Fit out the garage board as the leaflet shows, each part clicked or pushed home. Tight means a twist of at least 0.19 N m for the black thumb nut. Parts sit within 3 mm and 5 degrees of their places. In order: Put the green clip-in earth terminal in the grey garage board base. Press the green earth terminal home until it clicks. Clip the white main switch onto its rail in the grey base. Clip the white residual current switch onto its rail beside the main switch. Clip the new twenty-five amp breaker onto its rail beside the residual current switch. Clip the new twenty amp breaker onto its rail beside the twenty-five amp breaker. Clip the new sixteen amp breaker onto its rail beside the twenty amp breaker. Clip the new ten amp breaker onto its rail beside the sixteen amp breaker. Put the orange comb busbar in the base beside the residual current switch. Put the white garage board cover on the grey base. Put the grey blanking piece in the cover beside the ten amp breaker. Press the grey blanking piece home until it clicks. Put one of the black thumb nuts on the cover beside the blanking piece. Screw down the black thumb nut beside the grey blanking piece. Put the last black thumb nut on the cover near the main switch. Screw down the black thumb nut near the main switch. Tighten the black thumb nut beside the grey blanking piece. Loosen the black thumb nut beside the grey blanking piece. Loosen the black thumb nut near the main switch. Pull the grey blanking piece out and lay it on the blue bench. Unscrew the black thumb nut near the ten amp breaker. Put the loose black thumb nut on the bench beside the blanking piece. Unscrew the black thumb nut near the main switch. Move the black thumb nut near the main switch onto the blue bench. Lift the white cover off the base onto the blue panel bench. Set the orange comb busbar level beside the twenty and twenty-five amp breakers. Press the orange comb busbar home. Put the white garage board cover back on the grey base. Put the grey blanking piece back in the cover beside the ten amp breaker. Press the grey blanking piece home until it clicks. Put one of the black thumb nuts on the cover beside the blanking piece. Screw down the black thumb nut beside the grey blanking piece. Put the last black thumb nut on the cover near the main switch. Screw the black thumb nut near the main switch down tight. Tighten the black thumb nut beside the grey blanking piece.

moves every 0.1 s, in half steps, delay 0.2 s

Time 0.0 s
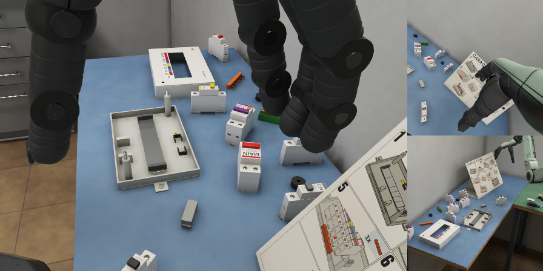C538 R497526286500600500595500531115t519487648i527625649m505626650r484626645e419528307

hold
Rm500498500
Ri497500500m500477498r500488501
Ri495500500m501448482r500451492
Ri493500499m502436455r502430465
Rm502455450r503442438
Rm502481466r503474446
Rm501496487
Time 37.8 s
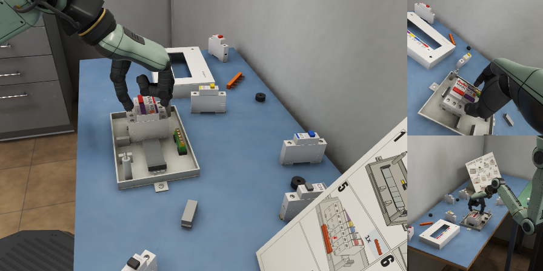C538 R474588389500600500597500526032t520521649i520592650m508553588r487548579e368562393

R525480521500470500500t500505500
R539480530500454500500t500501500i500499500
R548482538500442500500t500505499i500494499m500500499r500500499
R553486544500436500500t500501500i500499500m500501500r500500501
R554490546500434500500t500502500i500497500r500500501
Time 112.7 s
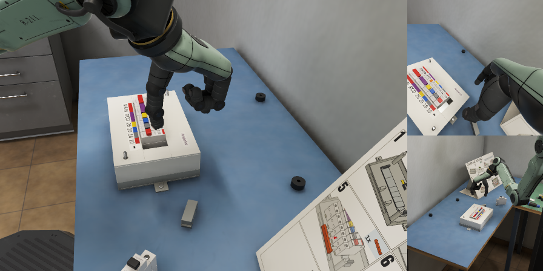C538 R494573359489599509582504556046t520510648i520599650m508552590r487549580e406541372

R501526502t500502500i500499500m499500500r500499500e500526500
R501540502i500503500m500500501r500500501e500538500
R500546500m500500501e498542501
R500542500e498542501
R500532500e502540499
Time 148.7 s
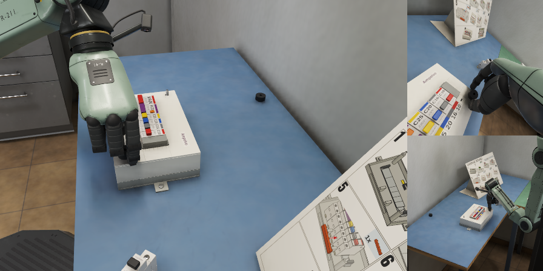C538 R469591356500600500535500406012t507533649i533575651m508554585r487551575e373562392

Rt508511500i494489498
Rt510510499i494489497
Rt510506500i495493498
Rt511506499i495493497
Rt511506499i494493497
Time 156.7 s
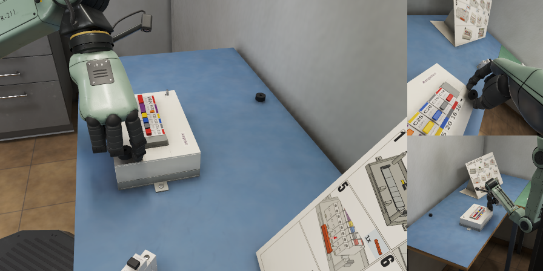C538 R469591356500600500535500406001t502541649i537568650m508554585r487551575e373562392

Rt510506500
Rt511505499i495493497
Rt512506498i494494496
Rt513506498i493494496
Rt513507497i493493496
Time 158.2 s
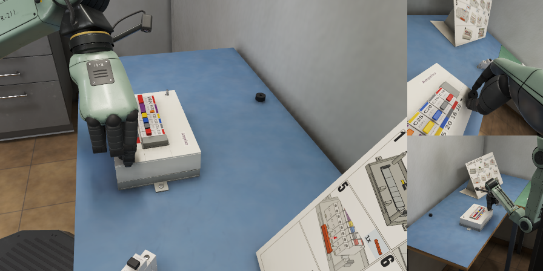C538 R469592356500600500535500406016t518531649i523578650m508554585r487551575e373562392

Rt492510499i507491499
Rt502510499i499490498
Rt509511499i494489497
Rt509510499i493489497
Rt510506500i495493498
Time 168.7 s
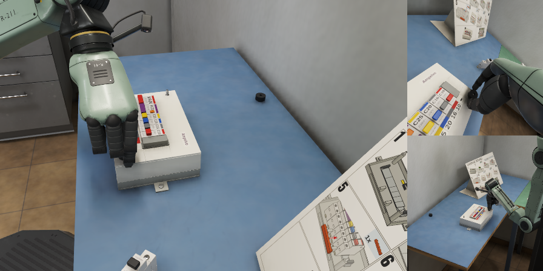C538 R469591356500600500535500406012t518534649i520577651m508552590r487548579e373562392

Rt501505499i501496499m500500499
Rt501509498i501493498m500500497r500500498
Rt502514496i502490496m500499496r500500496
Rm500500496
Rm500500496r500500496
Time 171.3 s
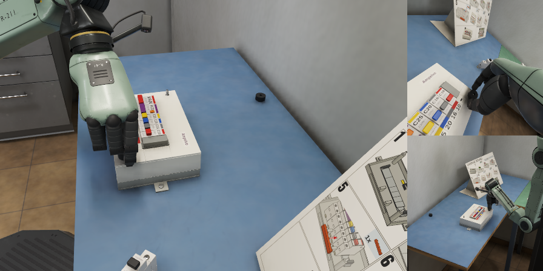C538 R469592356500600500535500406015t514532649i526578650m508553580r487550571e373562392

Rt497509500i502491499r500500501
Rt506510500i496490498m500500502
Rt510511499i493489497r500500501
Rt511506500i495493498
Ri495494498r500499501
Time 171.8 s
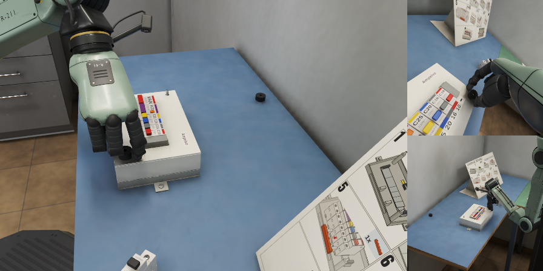C538 R469592356500600500535500406000t503543649i536567649m508553583r487550573e373562392

Rt511505499i495494497
Rt512506499i494494497r500500501
Rt513506498i493494497m500500501
Rt514507498i493493497
Rt514508497i493492496
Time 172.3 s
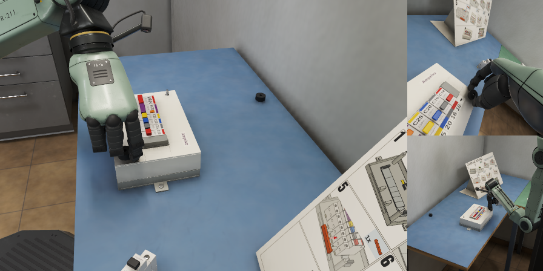C538 R469592356500600500535500406003t506540649i531570650m508553583r487550574e373562392

Rt513510497
Ri498490497
Rt505499500i498502500
Rt503496500i498504500
Rt503495500i499505500
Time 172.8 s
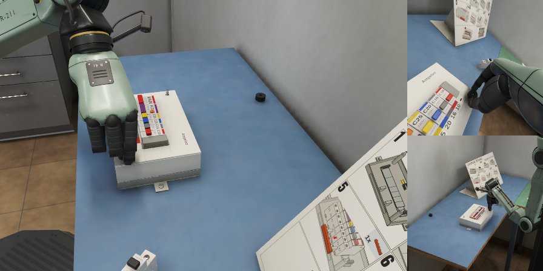C538 R468592356500600500535500406009t517536649i522574650m508553584r487550574e373562392

Rt497497500i503503500
Rt489501500i510499500
Rt483506500i515494500
Rt484509500i514491500
Rt493510499i507491499
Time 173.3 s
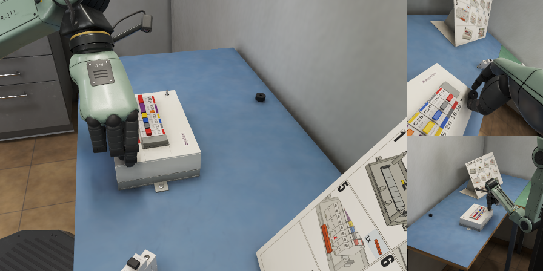C538 R469591356500600500535500406014t512532649i528578650m508553584r487550574e373562392

Rt503511499i499490498
Rt510512499i494489497
Rt511506500i494492498
hold
Rt511505500i495494498
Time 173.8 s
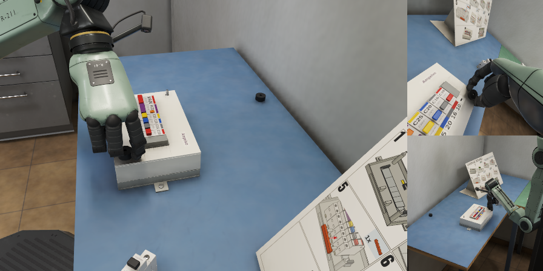C538 R469592356500600500535500406000t503544649i536567649m508553584r487550574e373562392

Rt511506499i494494497
Rt512506498i493494496
Rt513507497i493493496
Rt513508497i493492497
Rt513510497i494491497
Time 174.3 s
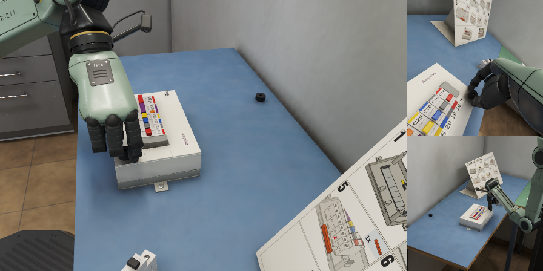C538 R469592356500600500535500406005t508539649i530571650m508553584r487550574e373562392

Rt511511497
Rt506500500i497501500
Rt504498500i499503500
Rt503496500i499505500
Rt500497500i501504500
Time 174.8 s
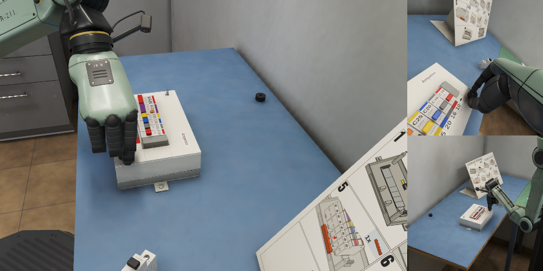C538 R468592356500600500535500406011t517534649i521575650m508553584r487550574e373562392

Rt492499500i508501500
Rt485504500i514496500
Rt483508500i515492500
Rt489510500i509491500
Rt499510500i502491499
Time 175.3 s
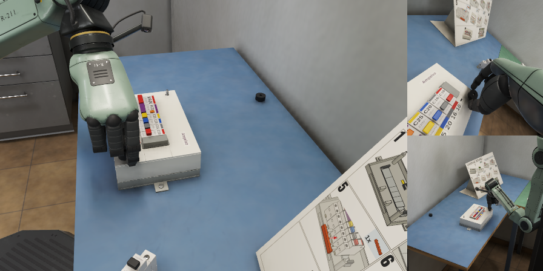C538 R469591356500600500535500406012t508534649i532576650m508553584r487550574e373562392

Rt507511499i495489497
Rt510511499i493488497
Rt511506500i495493498
Rt511505500i495494498
Rt511505499i494494497
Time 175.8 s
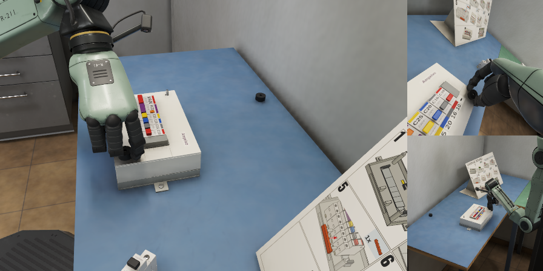C538 R469592356500600500535500406000t503544649i535567650m508553584r487550574e373562392

Rt512506498i494494496
Rt512507497i493493496
Rt513508497i493493496
Rt514509498i494492497
Rt514510497i496491497
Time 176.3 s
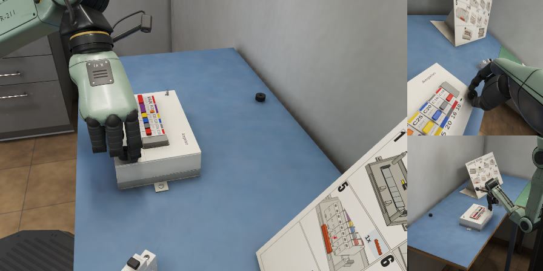C538 R469592356500600500535500406005t509538648i528572650m508553584r487550574e373562392

hold
Rt506498500i498502500
Rt505496500i499505500
Rt503496500i499505500
Rt496498500i505503500
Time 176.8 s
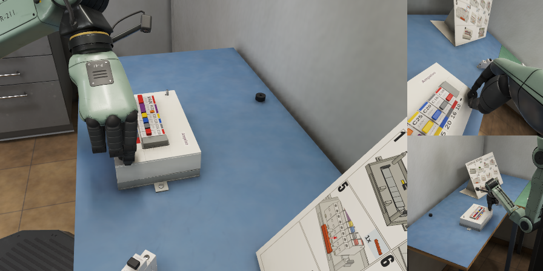C538 R468592356500600500536500407011t517534649i521575650m508553584r487550574e373562392

Rt487502500i511498500
Rt483507500i515493500
Rt486509500i513491500
Rt495510500i505491499
Rt504511500i497490498
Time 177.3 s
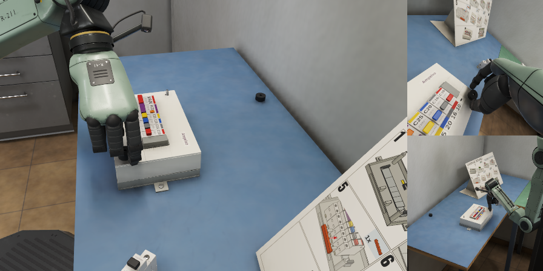C538 R469592356500600500535500406009t504535649i535574650m508553584r487550574e373562392

Rt510511499i493488497
Rt511507500i494492498
Ri495493498
Rt511505499i495494497
R500502500t512506499i494494497
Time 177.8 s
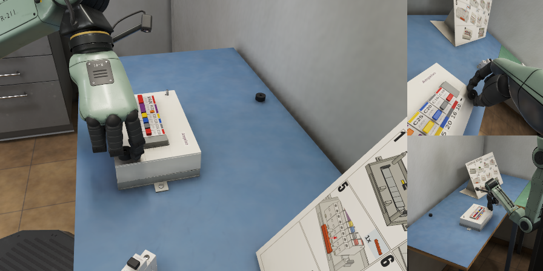C538 R469591356500600500535500406000t504543649i535567650m508553584r487550574e373562392

Rt513506498i493494496
Rt515506498i493494497
Rt516507498i494493497
Rt516508498i494492497
Rt515510497
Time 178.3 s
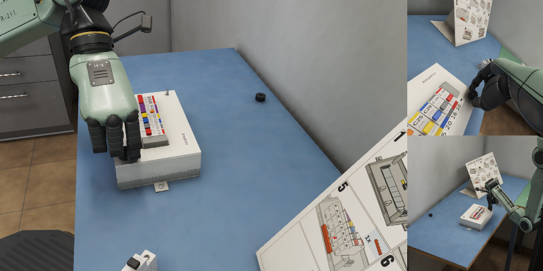C538 R469592356500600500536500407005t507539648i527572650m508553584r487550574e373562392

Rt512510498i499491497
Rt510504499i500497498
Rt510497501i499504500
Rt509494501i498506500
hold
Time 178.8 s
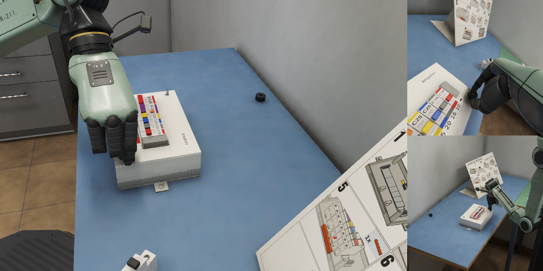C538 R468592355500600500536500407009t511536648i522574650m508553584r487550574e373562392

Rt501497500i500503500
Ri501501500
Rt499499500
Rt500501500i499500500
Rt501500500i499501500m500500503r500499504
Rr500499505
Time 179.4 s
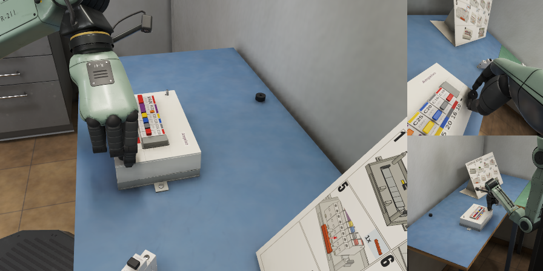C538 R469592356500600500535500406016t519531648i521580650m508553584r487550574e373562392

Rt501498500i500502500r500499505
R500496500t500494500i499505500m499500502
R500490500t500490500i499508500
R500478500i499507500m500499502
R501468502t500496500
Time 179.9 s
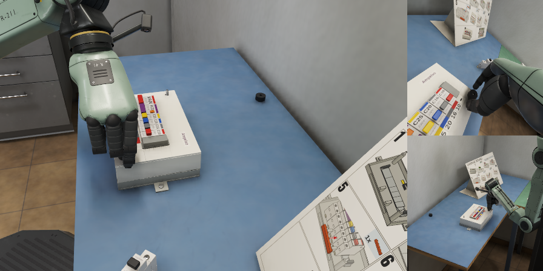C538 R469591356500600500535500406024t519526648i520585650m508553588r487549580e373562392

R521470522500496500500
R545474548500492500500
R569482573500488500500t500501500
R585488588500484500500
R590494594501482502500
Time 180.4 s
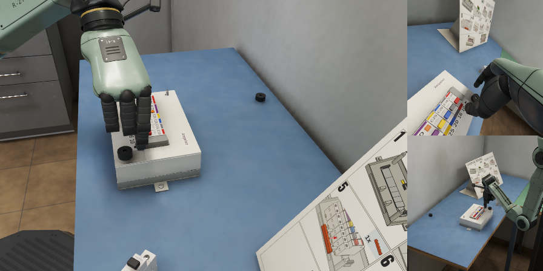C538 R477583365501600500540500408030t519522648i519589650m508552589r487549580e382561393

R590496594501482502500
R588498593502482499500
R590498594502482499500
R590500594502482499500
R590502594502482499500
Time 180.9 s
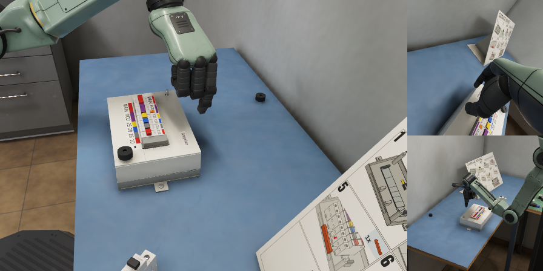C538 R502582391499600499555500416029t519523648i519589650m508552589r487549580e403556399

R590506594502482499500
R590510594502482499500
R583518587503484497500
R577526579503484497500
R568536568500486497500
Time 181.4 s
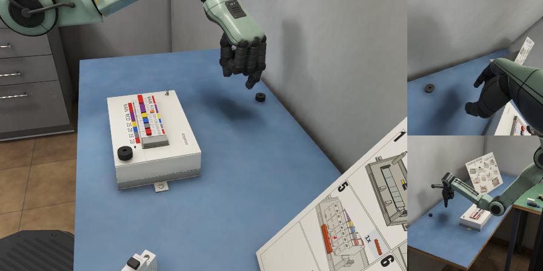C538 R526585417499600500568500426029t519523648i519589650m508552589r487549580e423545410

R556546557500490497500
R542554543503492497500
R523554525503494497500
R511544509
R504524502
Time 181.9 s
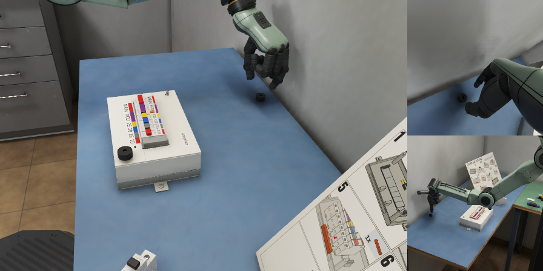C538 R539597431499600500574501433029t519523648i519589650m508552589r487549580e434535418

hold
hold
hold
R499514498t500502500i500498500
R497528497t500505500i500495500
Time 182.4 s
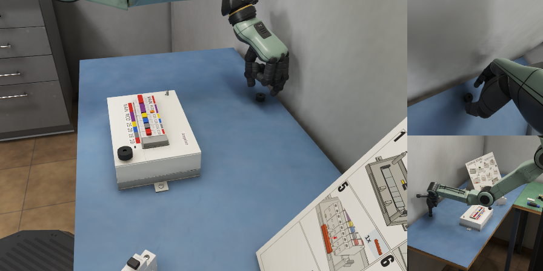C538 R540600432500600500574500433029t519523648i519589650m508552589r487549580e434535418

R497528497
R497522500t500504500i500495500
R498514501t500503500i500495500
R500508500t500503500
Rt500503500i501495500
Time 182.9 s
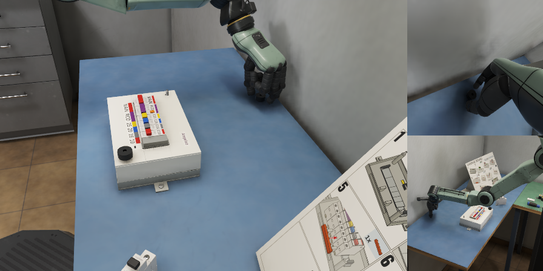C538 R539607431500600500574500433020t519528648i520583650m508552589r487549580e435534418

Rt500504500i501495500
Rt500504500i501495500
Rt500504500i500495500
Rt500504500i500495500
Rt500499500i500499500
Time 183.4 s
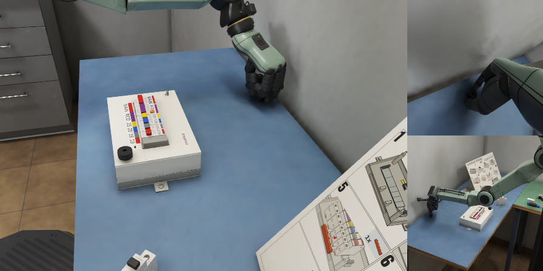C538 R540607431500600500574500433012t520533649i521577650m508552589r487549580e435534418

Rt500504499i501495499m500500499r500500499
Rt501509498i502491497m500500496r500500496
R498496501t501513497i502488496
R497490500500498500500m500500496r500500496
R488482495500490500500t501511497i501491497m500500496r500500497
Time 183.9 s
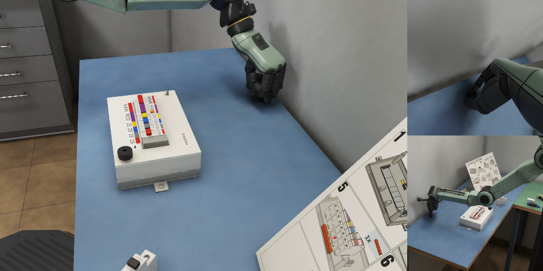C538 R539607431500600500574500433010t519534648i522574650m508553586r487549577e434534418

R474476491498480501500t501507499i500495499m500500496r500500497
R468474487500476500500m500500496r500500497
R463474487500472500500t501508498i501492498m500500496r500501497
R456478482500466500500t501509498i501490498m500500496r500501497
R449480480500462500500t502510497i502489497m500500497r500501497
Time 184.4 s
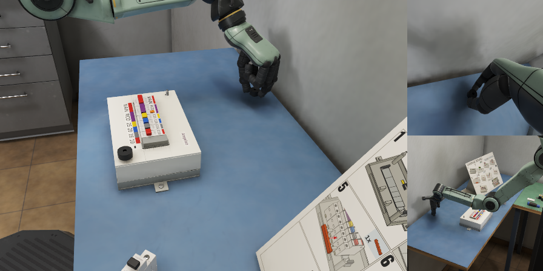C538 R533600429500600500585500448010t519535649i521575650m508553580r487549572e423545412

R446480480501460502500t502512497i502488496m500501497r500501497
R438476476501452502500i502488496
R430472473500444500500r500502498
R424472472500442500500
R423472471501442502500
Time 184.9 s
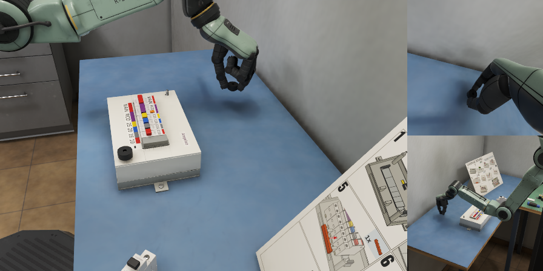C538 R516594423500600500599500489010t520535648i521574650m508554576r487551568e404556401

R423474471501440502500
R422476469500438503500
R419478469500438503500
R423482471501442502500
R431488474500448503500
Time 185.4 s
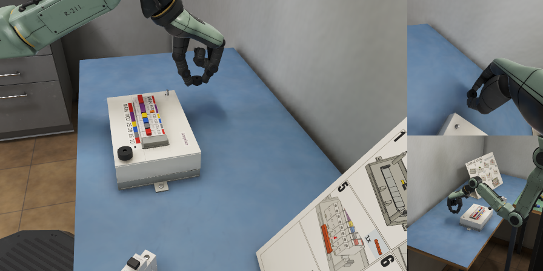C538 R495586415501600499589499545010t520535648i521574650m508554576r487552567e389560394

R449500480500460503500
R468512487501474504500
R485512494501486504500
Rt501511497i501490497
Rt501507499i501494499
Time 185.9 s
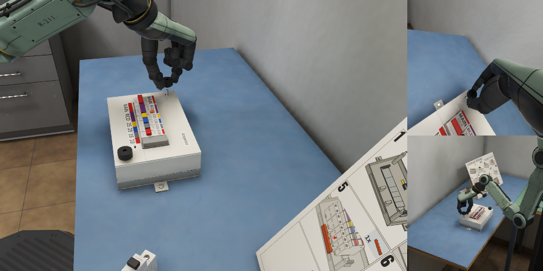C538 R482586410501600500570499571010t520535648i521574650m508554576r487552567e385561392

Rt501505499i501496499m500500501r500499501
Ri501495499m500500502r500499502
R502504499
R504506499t500505499m500500502
R504506499
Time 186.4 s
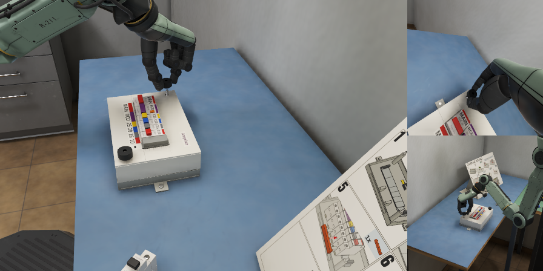C538 R482587410500600500570500572011t520535649i521575650m509554577r487551569e385561391

R502504499
R500502500
R500502500
hold
hold
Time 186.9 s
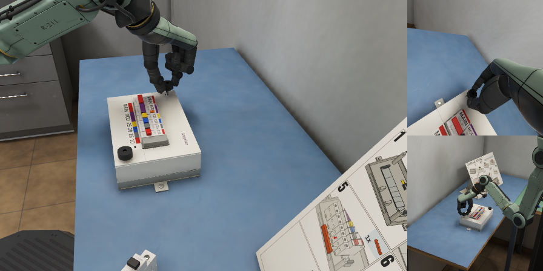C538 R483588410500600500570500572011t519535649i521575650m509554578r487551569e385561391

R497500500
hold
R500502500
R504506502
R501510502
R498510501
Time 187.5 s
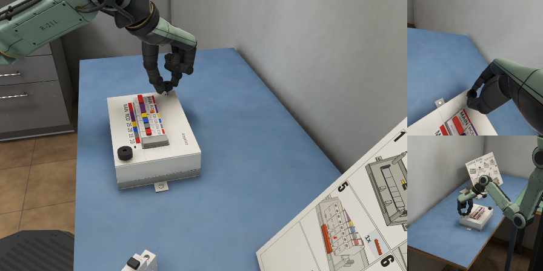C538 R483588410500600500570500571011t519535649i521575650m509554578r487551569e385561391

R500508500
R500502500
hold
hold
R500504500
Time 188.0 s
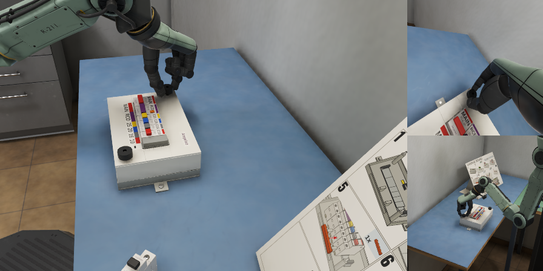C538 R483590410500600500570500572011t519534649i521575650m509554578r487551569e384561392

R500508500500504500500
R500506500500530500500
R499502498500556500500t501507498r500500501
R499502498499564498500t502508498i501494498m500500499
R500502500499564498500t503509498i501492498r500500499
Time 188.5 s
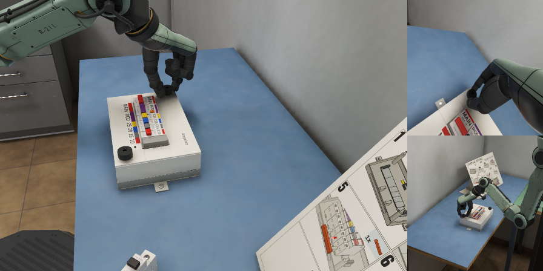C538 R483591410500600500580500560011t519534649i521574650m509554578r487551569e379562392

R500502500500564500500t503510498i501491498m500500498
R500502500500564500500t503512497i501490497
R500502500499560498500t503513497i501489497r500501499
R500502500499538498500
hold
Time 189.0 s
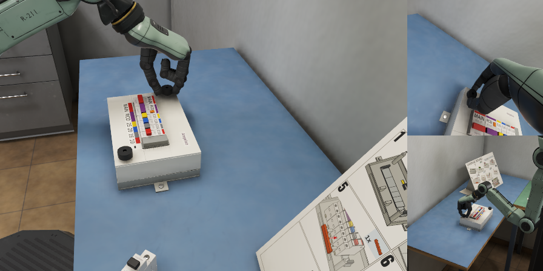C538 R483591409500600500600500504010t519534648i521573650m509554577r487551568e372562393

R501502502500504500500
hold
hold
R495500504t502511498i501492498
R491500505t501504499i501497499
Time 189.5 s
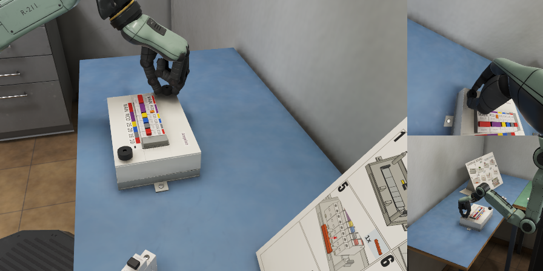C538 R482591409500600500600500492010t519534649i521573650m509554576r487552568e372562393

R485502504t500499500i500499500
R478502502t500497500i500498499
R476502494i500497499
R477502482t500497500
R478504480t500496500i501493498
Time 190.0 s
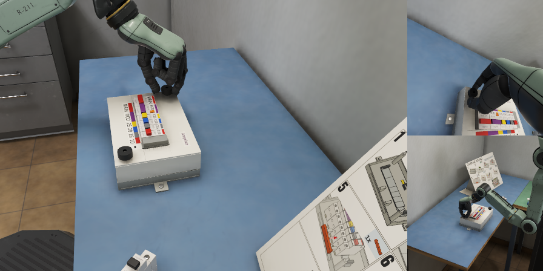C538 R480591410501600500600499492015t519534648i520583652m509554576r487552568e368562393

R476504484t501494500i501496498m500499503r500499503
R476502494t501493501i501499498m500500507r500497507
R478500502t500496500i500501498m500498509r500497508
R482498510m499500507r500498507
R486500517m499500506r500499505
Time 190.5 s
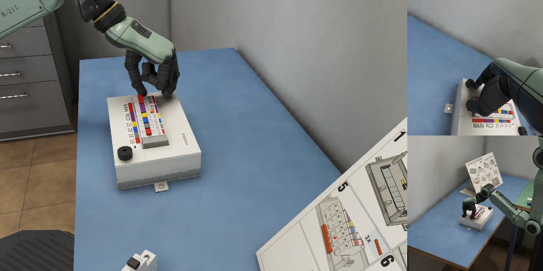C538 R475591406500600500600500492023t519527649i520585650m509553581r487550573e363562392

R489500525m500500503r500500503
R494500534m500500502
R499500543i501491500m500500501r500500501
R506500550i502488500
R512500555i502486499
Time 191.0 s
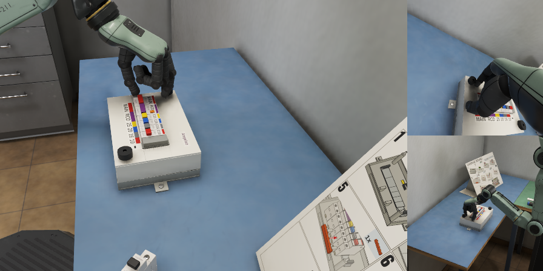C538 R472591407500600499599500488027t519526648i518593649m508552589r487548579e362562391

R516502557503486500500i503481498
R511504541i504471498
R506502508i503474497
R510496484i500497500
R515498474i499507501
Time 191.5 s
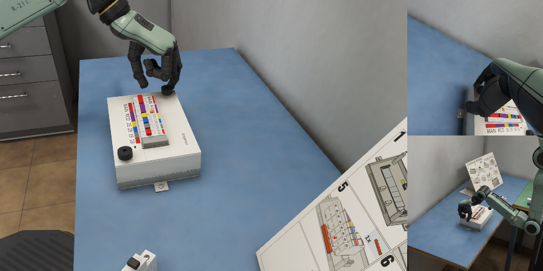C538 R476592417500600499600500492020t519526648i521579649m508552589r487548580e367562393

R513500476500500500500i498511502
R508502470i497513502
R498500460i496511501
R489500462i497503500
R485498473
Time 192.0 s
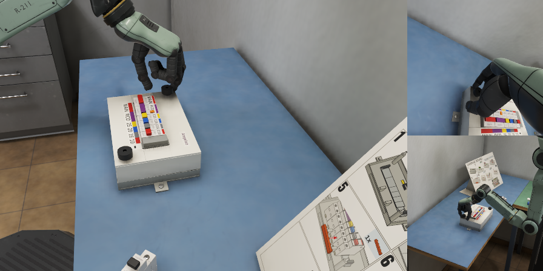C538 R479591411500600500600500493025t519526648i520589650m508552589r487548580e368562393

R485500489i500497500
R483502499i501496499
R483500501i501496499
R485498507i501496500
R486500514
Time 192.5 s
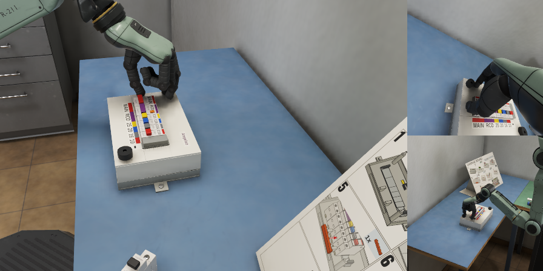C538 R475591406500600500600500492025t519526648i519589650m508552589r487548580e363562392

R489502525i501494500
R491502533i501492499
R500502537i501493499
R509502548
R520502546
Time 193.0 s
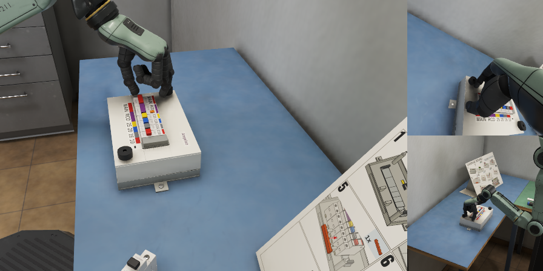C538 R471591408500600499599499489023t519526648i519585650m508552589r487548580e361562391

R522504526i499507501
R522502505i499508501
R519498495
R514498488
R513498484
